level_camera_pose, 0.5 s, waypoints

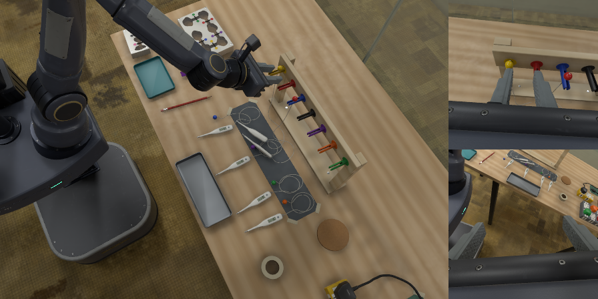R -503 613 29, 69 57 44, 70 -38 -60, 110. L 124 769 522, 73 58 36, 45 0 -89, 28. Camera 1025, 0 93 38, 100 0 0
R374653257569557544570462440110 L531692380573558536545500411028

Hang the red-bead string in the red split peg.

L539692363573558536545500411028
